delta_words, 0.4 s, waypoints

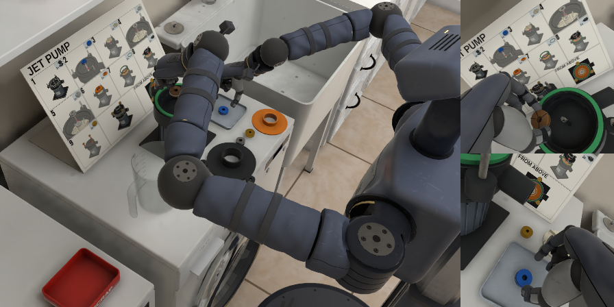R 91 1004 1087, -6 99 -11, -87 0 49, 25, tips 15 19 125, 15 75 126, 7 43 74, -10 41 66, -21 39 59. L -42 847 941, 6 99 10, 87 0 -49, 13, tips 15 -27 124, 15 -66 125, 6 -44 64, -10 -41 57, -21 -40 52. Base. Camera 1059, 8 75 66, 99 -11 0

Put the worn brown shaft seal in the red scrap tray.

R near 1 tipaway 0 close 1t500500500i500500500m500500500r500500500l500500500 L left 37 up 5 near 92 tipaway 0 close 13t501490498i501510498m500499499r500498499l500498499 B500500500
